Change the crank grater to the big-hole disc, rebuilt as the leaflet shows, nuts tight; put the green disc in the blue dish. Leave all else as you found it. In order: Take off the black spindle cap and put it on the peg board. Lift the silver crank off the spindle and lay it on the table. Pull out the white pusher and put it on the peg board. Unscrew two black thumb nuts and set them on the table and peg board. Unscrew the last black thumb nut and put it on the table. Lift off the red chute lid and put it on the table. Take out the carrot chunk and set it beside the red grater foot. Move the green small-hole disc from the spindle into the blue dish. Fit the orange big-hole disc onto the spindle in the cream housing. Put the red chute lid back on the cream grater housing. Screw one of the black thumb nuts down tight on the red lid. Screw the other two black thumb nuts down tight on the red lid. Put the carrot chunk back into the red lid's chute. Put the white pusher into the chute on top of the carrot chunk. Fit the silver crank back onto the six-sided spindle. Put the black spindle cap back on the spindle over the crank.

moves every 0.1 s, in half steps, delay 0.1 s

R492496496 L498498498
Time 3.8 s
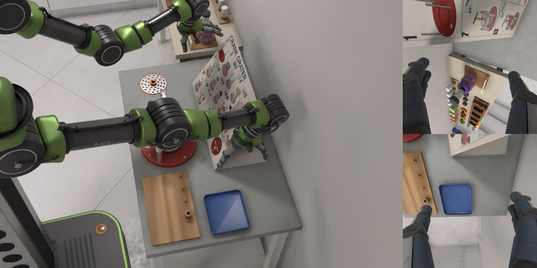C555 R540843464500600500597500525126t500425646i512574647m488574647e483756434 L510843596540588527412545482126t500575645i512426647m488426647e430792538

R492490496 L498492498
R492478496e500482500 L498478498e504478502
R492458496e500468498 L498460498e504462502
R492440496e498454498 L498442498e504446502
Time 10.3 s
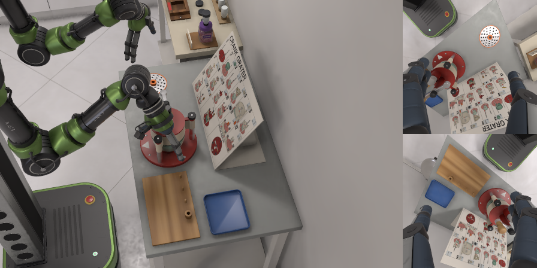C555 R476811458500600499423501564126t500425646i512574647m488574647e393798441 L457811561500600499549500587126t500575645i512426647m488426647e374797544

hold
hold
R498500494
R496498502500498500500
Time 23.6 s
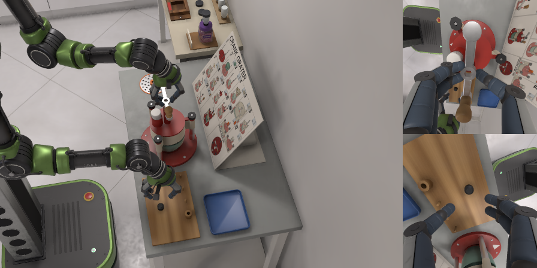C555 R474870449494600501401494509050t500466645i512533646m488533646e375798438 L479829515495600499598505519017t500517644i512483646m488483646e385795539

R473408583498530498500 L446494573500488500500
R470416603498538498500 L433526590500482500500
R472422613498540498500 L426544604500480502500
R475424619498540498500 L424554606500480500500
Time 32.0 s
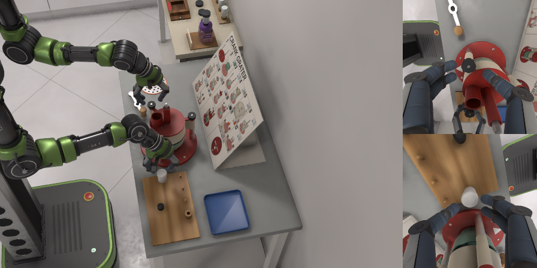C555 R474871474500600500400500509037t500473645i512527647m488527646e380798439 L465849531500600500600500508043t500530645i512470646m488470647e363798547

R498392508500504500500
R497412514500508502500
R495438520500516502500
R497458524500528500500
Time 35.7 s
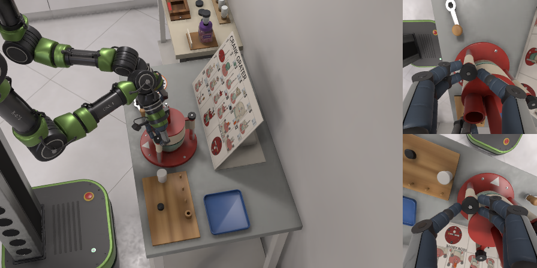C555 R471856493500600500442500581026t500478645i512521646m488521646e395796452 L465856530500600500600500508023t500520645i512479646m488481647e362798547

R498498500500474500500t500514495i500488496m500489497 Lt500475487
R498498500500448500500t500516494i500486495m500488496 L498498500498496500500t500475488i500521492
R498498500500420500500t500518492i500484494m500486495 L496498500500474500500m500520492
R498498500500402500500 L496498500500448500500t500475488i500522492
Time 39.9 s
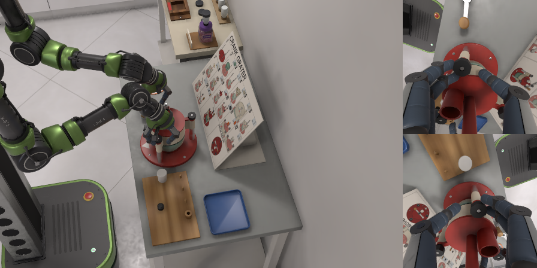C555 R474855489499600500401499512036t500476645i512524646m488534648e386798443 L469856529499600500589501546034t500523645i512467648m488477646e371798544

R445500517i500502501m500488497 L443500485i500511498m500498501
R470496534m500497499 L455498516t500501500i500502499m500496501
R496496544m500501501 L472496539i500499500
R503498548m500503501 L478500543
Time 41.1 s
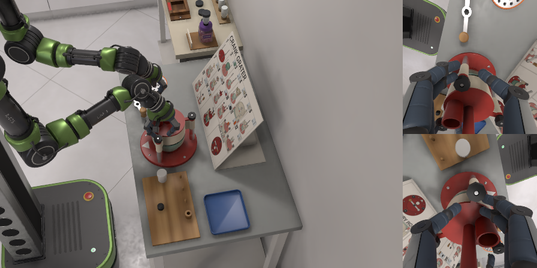C555 R475855498499600500401499511035t500476645i512533648m488524646e389798446 L465856536499600500589501546034t500523645i512476647m488467647e367798546

R498500436i500488498 L533498446m500513499
R495500440i500487498 L529496448m500514498
R468502460i500489498m500492499 L495496450i500508499m500511498
R439502489i500497500m500488498 L454498455i500512498m500502500
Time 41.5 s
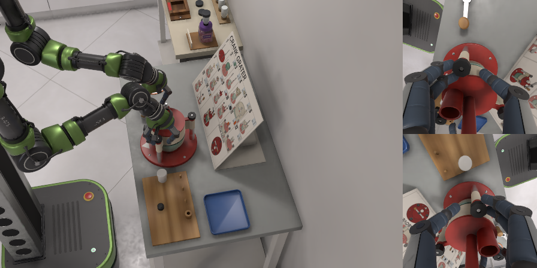C555 R474855489499600500401499511037t500475645i512524646m488534648e386798443 L469856529499600500589501546036t500525646i512466648m488476647e371798544

R445500519i500502500m500489498 L443500485i500511498m500497501
R470496534m500497499 L455498516i500503500m500496501
R496496544m500501500 L472498537i500499500m500497500
R505498548i500502501 L478500543
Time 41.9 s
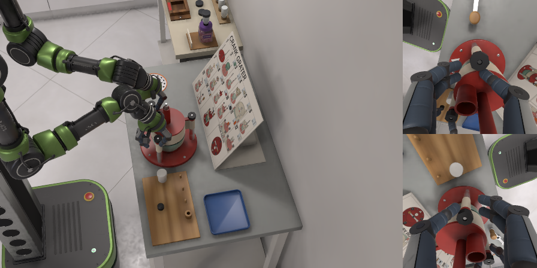C555 R467856489500600500401500511030t500475645i512522646m488522646e381798440 L463856525500600500588500547030t500525646i512479646m488478647e366798545

R499498554 L470502544t500497499
R493498552t500506499 L466502544t500494498
R522498537t500507499 L493500550t500492498
R555498517t500507499 L533498550t500491498
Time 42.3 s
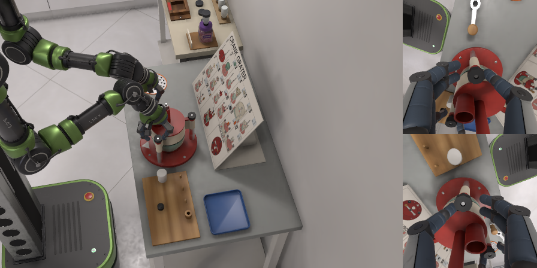C555 R468856498499600500401499511035t500472646i512524647m488523646e386798444 L460856532500600500589500546036t500529646i512476646m488476647e360798547

R557498489t500502500 L551498523t500495499
R534500466t500499500 L547500489t500500501
R507500450 L534500460t500502501
R495500440i500493498 L531496448m500507499
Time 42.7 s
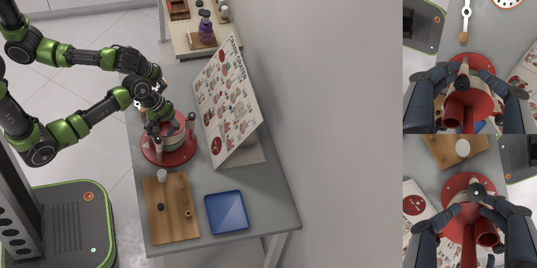C555 R475855498499600500401499511033t500476645i512530648m488524646e390797447 L464856537499600500589501547033t500523645i512476646m488470647e365798546

R498500436i500488497 L533498446m500513498
R495500440i500487497 L529496448t500501500m500514498
R466500460i500489497m500492499 L495498448i500508499m500511498
R439502489i500497500m500488499 L454498455i500512499m500502500
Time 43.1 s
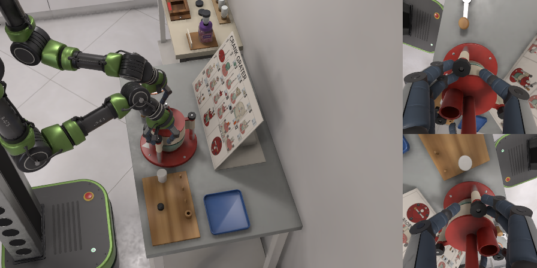C555 R474855489499600500401499511037t500475645i512524646m488534648e386798443 L469855529499600500589501546036t500525646i512466648m488476646e371798544

R445500517i500502501m500489499 L443500485i500511498m500498500
R470498534m500497499 L455498516i500503500m500496501
R496496544i500503501m500501500 L472496537i500499500
R505498548 L478498543
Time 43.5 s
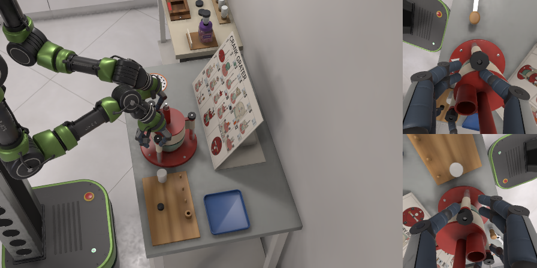C555 R467856489500600500401500511030t500475645i512522646m488521646e381798439 L463855525500600500588500547030t500525646i512479646m488478646e366798545

R499498554 L470502544t500497499
R493498552t500506499 L466502544t500494499
R522498537t500507499 L495502550t500491498
R555498517t500507499 L533498550t500491498
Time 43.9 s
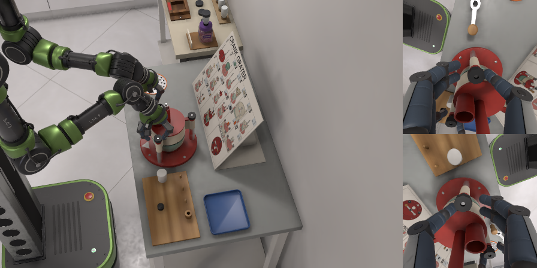C555 R469856497499600500401499511036t500471646i512524647m488523646e385798443 L460855531500600500589500546037t500531646i512476647m488476647e361798547

R557498489t500503500 L551498523t500495499
R534500466t500499500 L547500489t500501500
R507500450 L532500460
R495500440i500493499 L531496448m500507499
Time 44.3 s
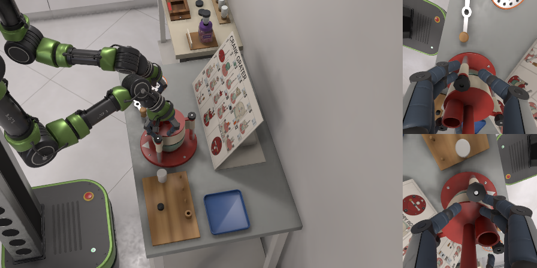C555 R475855498499600500401499511035t500476645i512532648m488524646e389798446 L465856536499600500589501546034t500523645i512476647m488467648e366798546

R498500436i500488498 L533496446m500513498
R495500440i500487498 L529496448m500513497
R468500460i500489498m500492499 L495498450i500508498m500511497
R439502489i500497499m500488498 L454498455i500512498m500502500
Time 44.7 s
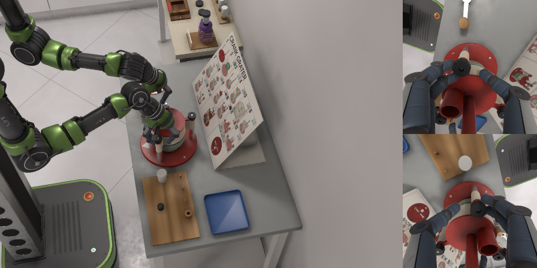C555 R474855489499600500401499511037t500475645i512524647m488534648e386798443 L469855529499600500589501546036t500525645i512466648m488476647e371798544

R445500517i500502500m500489498 L443500485i500511498m500498501
R472498535m500497499 L457496516i500503500m500496501
R508494534i500503501m500501500 L488496537i500499500
R528496530 L508498542
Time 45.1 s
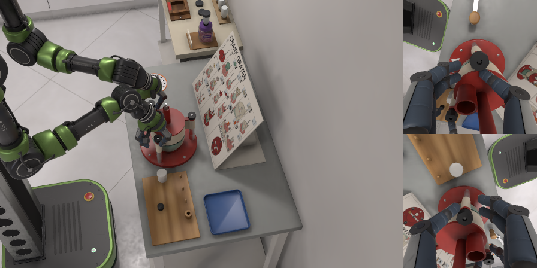C555 R467855489500600500401500511030t500475645i512522646m488522646e381798439 L463855525500600500588500547029t500525645i512479646m488478646e366798545

R529496522 L512500535t500498500
Rt500502500 Lt500498500
hold
hold
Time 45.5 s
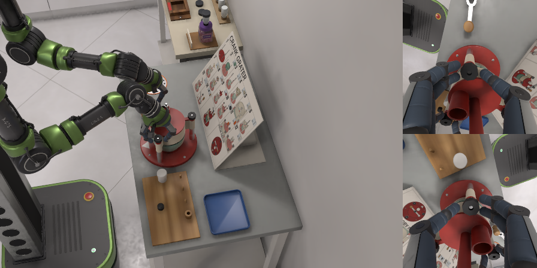C555 R472855493499600500401499511032t500475645i512524647m488523646e385798443 L465855531500600500588500547032t500525645i512476646m488476646e366798545

R496498498
hold
hold
hold
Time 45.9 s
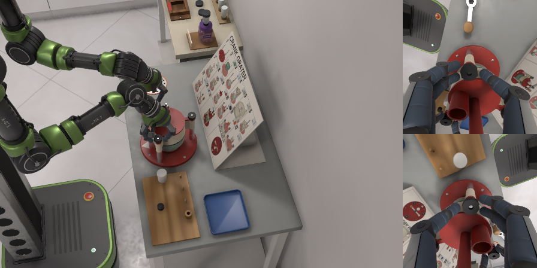C555 R471855493499600500401499511031t500475646i512524647m488524646e385798443 L464855531500600500588500547032t500525645i512476646m488476646e366798546

R500500502 L500500500
hold
hold
hold
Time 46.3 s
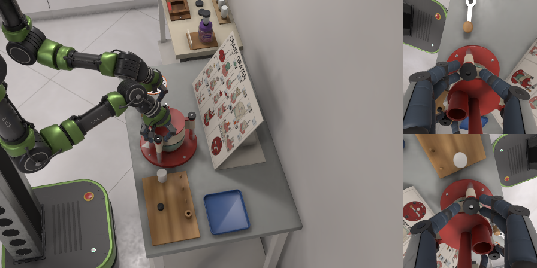C555 R472855493499600500401499511031t500475646i512524647m488524646e385798443 L465855531500600500588500547032t500525645i512476646m488476646e366798545

R485500509 L484500499
R473500519 L468500502
R468500532 L455500510
R478500537 L461498522
R518500531 L496500538
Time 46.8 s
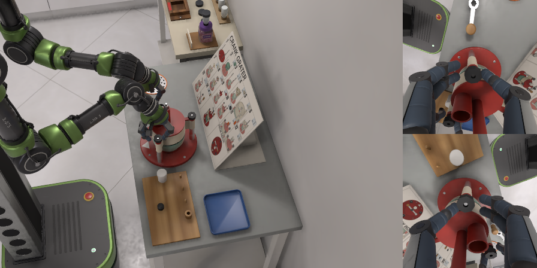C555 R469855495500600500401500511034t500473646i512524647m488524646e385798443 L462855531500600500588500547035t500528646i512476646m488476646e363798546

R557500513 L538500546t500495499
R559498489 L553498525
R532500466 L545500490t500499500
R505500450 L532498462
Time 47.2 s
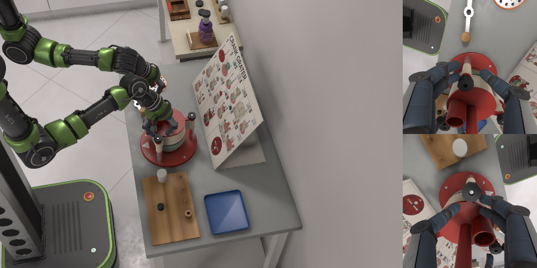C555 R474855499499600500401499511033t500475646i512526647m488524646e390797447 L464855537500600500588500547033t500525645i512476646m488473647e364798546

R493500440 L529498448m500510499
R498500436i500488498 L533500446m500514498
R497500440i500487497 L531498448i500502500m500515498
R468502462i500489497m500493499 L497500450i500508499m500511498
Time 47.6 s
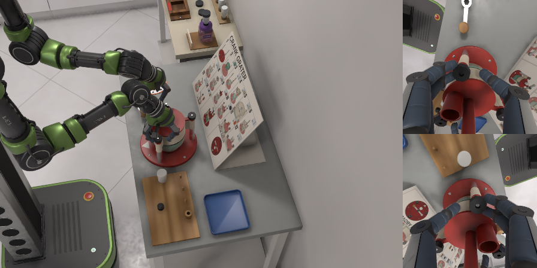C555 R474855491499600500401499511037t500475646i512526647m488532648e386798443 L468855530499600500589501546037t500525646i512467647m488474647e371798544

R441502489i500498500m500488499 L456500456i500512499m500502500
R445500519i500502501m500489499 L443500485i500511499m500497501
R470496534i500504502m500497500 L453496515i500503500m500495501
R496496544i500503501m500501500 L470496538i500499500
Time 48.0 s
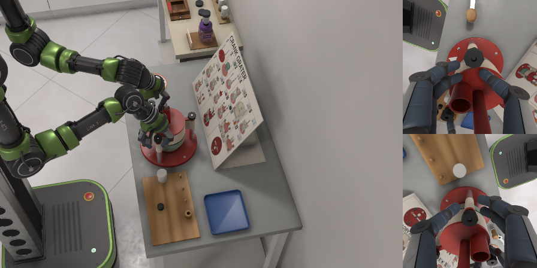C555 R469856488499600500401499511030t500475646i512521646m488523647e381798439 L465855524500600500589500547029t500525646i512477647m488480646e368798544

R503498548i500502500 L478500543
R499500554 L470502544t500497499
R493500552t500506499 L466502542t500494499
R522498537t500507498 L495502550t500493498
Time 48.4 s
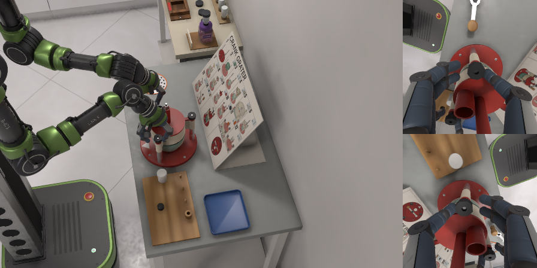C555 R469855494500600500401500512037t500470647i512524647m488523647e384798442 L462855529500600500589500546037t500531647i512476647m488476647e363798546

R555498517t500507498 L535500550t500492498
R557498489t500502499 L553498523t500496499
R534500466t500499500 L547500489t500500501
R507500450t500498501 L532500460t500502501
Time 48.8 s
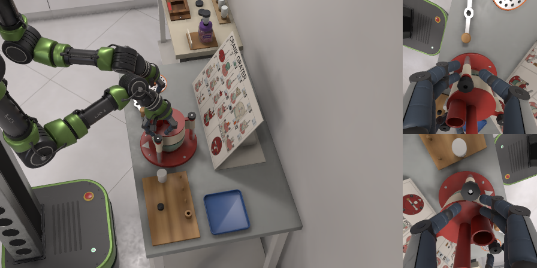C555 R474855499500600500401500511030t500477645i512525647m488524647e390797447 L463855537500600500588500547031t500523645i512476647m488474647e364798546

R495500440i500494499 L529498448m500508499
R498500436i500488498 L533498446m500514498
R497500440i500487498 L529496448m500515497
R468500460i500489498m500493499 L495496448i500508499m500512497
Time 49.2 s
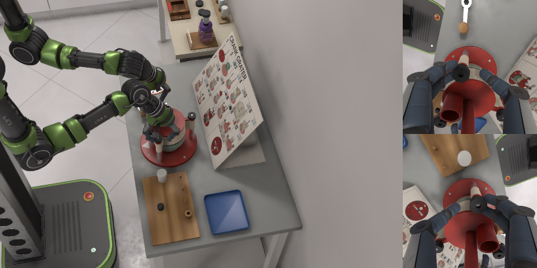C555 R474855491499600500401499511038t500475646i512527647m488533648e386798443 L468855531499600500589501546038t500525646i512467648m488473647e371798544

R439502489i500497500m500488498 L456498456i500513498m500503499
R445500517i500502501m500489498 L443500485i500511498m500497501
R470498534m500496499 L455498516i500503500
R496496544i500503500m500501500 L472496537i500499500
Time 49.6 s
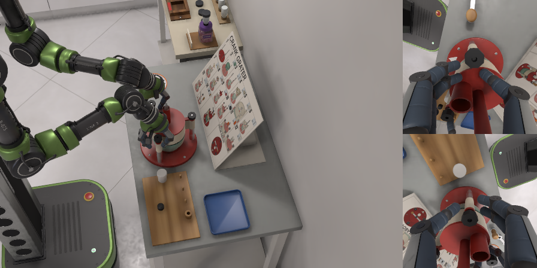C555 R468855488499600500401499511030t500475646i512521646m488523646e381798439 L465855524500600500589500547029t500525646i512477646m488480646e367798544

R503498548 L478498543
R497498554 L470502542t500496499i500498500m500499500
R493500550t500506498 L468502540t500494498
R522498533t500507498 L498500544t500492498
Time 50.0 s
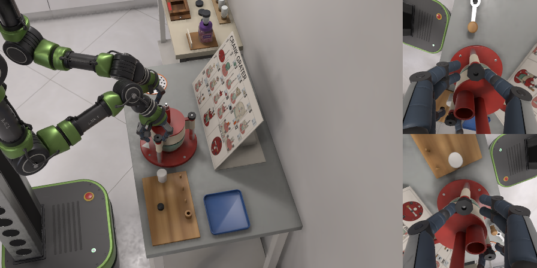C555 R469855495500600500401500511037t500470647i512524646m488524646e384798442 L461855530500600500589500546037t500530647i512477646m488477646e362798546

R557498513t500506498 L538498546
R559498487t500501500 L553498521t500497500
R534500466t500499501 L547500489t500501500
R507502452 L532500462t500502501
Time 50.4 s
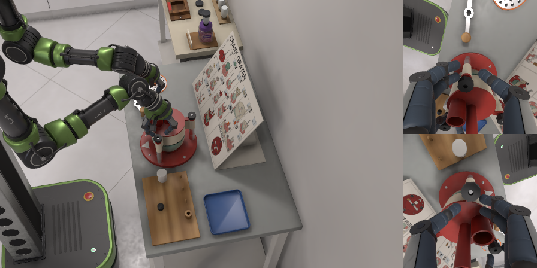C555 R474855499499600500401500511030t500477644i512524646m488524646e390797447 L463855537500600500588500547030t500523645i512476646m488475647e364798546

R495500442i500493499 L529498452m500508499
R497500438i500488499 L531500450m500513498
R497500444i500486498 L529500452m500514498
R468502464m500492499 L495500450i500509499m500511498
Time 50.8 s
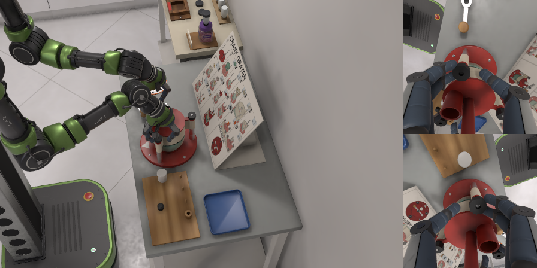C555 R474855492499600500401499511038t500475646i512529647m488531647e387798444 L468855531499600500589501546038t500525646i512468647m488471647e370798545

R440502493i500499500m500487499 L454500457i500513498m500502500
R443500519m500489499 L443500485i500512498m500497501
R470496536i500503501m500496500 L455498516i500503500
R496496544i500502500m500501500 L472496537i500499501
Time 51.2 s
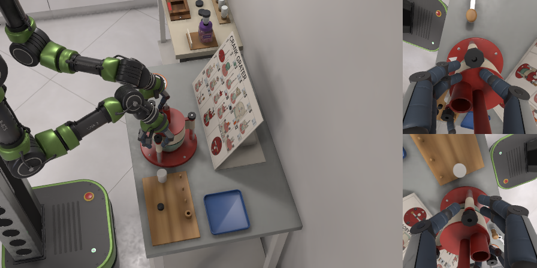C555 R469855488499600500401499511030t500475646i512522646m488523647e381798440 L465855524500600500588500547030t500525646i512478646m488479646e367798544

R505498548 L478500543i500497501
R497500550i500501500 L470502542t500497499
R493500548t500506498 L468502540t500494499
R522500533t500507498 L498500544t500493498
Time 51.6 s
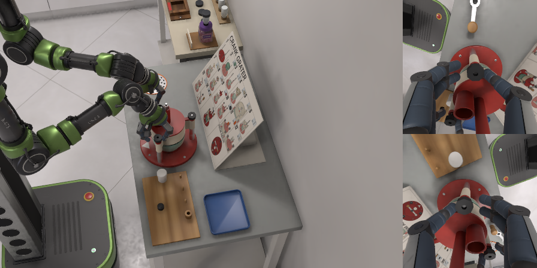C555 R469855495500600500401500511036t500470647i512523646m488523647e384798443 L462855530500600500589500546036t500530647i512477647m488477647e362798546

R555498513t500506499 L538498546t500493499
R559498487t500501500 L553498523t500498500
R532500468t500499501 L545500490t500501500
R494502462 L516502463
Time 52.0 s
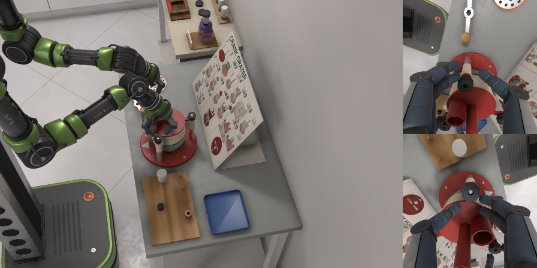C555 R475855499499600500401499511031t500477645i512527647m488524647e390797447 L464855537499600500588501547032t500523645i512476647m488472647e365798546

R472502462500498498500t500503500i500497499m500495500 L499500454500498498500t500496500i500505500m500503499
R473502473500488498500t500505500i500497499 L490500463502488498500i500506500m500503499
R483500485500476498500t500505500m500495500 L491498479502476498500
R492496496500468500500t500502500i500499500m500499500 L494496492500468500500t500496500i500500499
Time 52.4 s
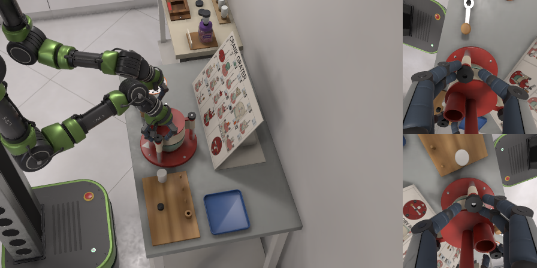C555 R472855494500600500400500510029t500478645i512528647m488521647e386798444 L465855532500600500588500548029t500521645i512479647m488471647e366798545

R496494500500464500500t500502499i500496499m500497499 L498496498500464500500t500498499i500503499m500504499
R498494500500464500500t500505498i500493499m500494498 L500496500500464500500t500494498i500506498m500508499
R498494500500464500500t500504498i500495499m500495498 L500494498500464500500t500491496i500510497m500511498
R498492500500464500500 L498492498500464500500
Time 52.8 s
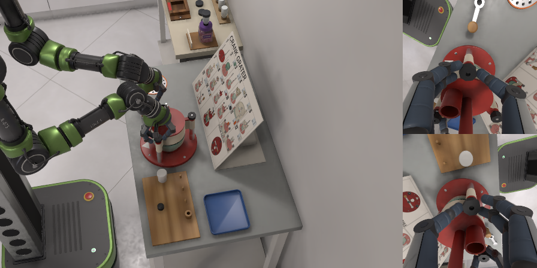C555 R472855493499600500401499488023t500482645i512524646m488520647e384798441 L465855531500600500576500565024t500518645i512480647m488475646e369798544

R498492500500464498500i500498500m500495499 L498490498500466500500t500491497i500511497m500506498
R498494498500474498500 L498492498500474500500m500504499
hold
hold
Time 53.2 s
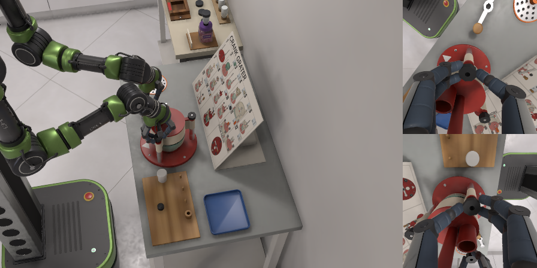C555 R472854493500600500404500471022t500482644i512523646m488520647e383798441 L465854531500600500563500578021t500518644i512481647m488479645e372798543

hold
hold
Lt500495499i500508498m500501500
hold
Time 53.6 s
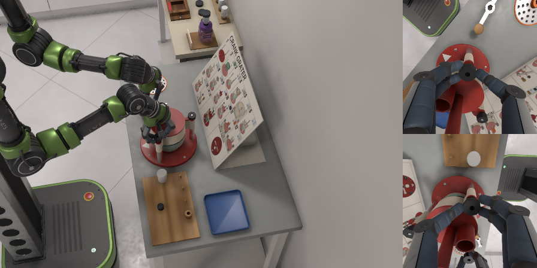C555 R472853493500600500405500470022t500482644i512522646m488519647e382798441 L465853531500600500562500579021t500518644i512481647m488479645e372798543

R496498498
hold
hold
hold
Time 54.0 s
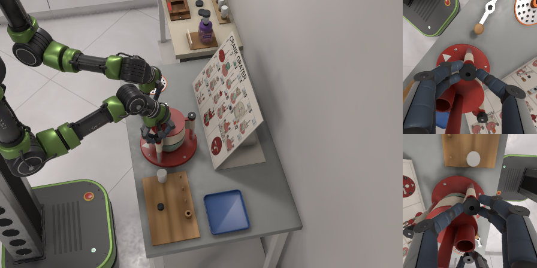C555 R472853493500600500405500470022t500482644i512522646m488519647e382798441 L465853531500600500562500579022t500518645i512481647m488478646e372798543

R498484498 L498484500
R498474494 L500472504
R497476482500506500500 L507474522500502500500
R498492468500512502500 L514490545500504500500
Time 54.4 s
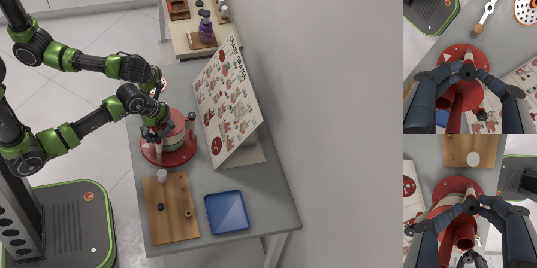C555 R472852493500600500405500470022t500482644i512522646m488519647e382798440 L465852531500600500562500579022t500518645i512481647m488478646e372798543

R497516444500522502500 L524512575500508500500
R498536424500528500500 L533530598500510500500
R495556406500536500500 L540542616500510500500
R496566396500540500500 L543546625502510498500t500493498m500502499
